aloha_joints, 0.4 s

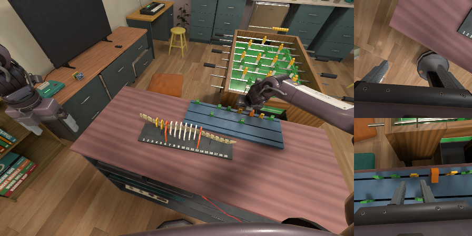R joints 72 58 -85 76 -51 -26 -58, 643 -426 110, 49 -20 -85, -39 -92 0, 32. L joints 136 58 -136 100 -81 21 124, 472 365 266, 0 0 -100, 0 -100 0, 110. Torso joints 830. Base. Head -7 50. Camera 134 -9 677, 64 -7 -77, -11 -99 0
[2.369, 1.016, -2.380, 1.746, -1.408, 0.363, 2.167, 1.00, 1.255, 1.018, -1.479, 1.335, -0.888, -0.452, -1.011, 0.29, 0.830, 0.000, 0.000, 0.000, -0.114, 0.869]

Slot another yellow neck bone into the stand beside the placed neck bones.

[2.368, 1.016, -2.380, 1.746, -1.408, 0.363, 2.167, 1.00, 1.248, 1.015, -1.479, 1.324, -0.881, -0.463, -0.995, 0.29, 0.830, 0.000, 0.000, 0.000, -0.114, 0.869]
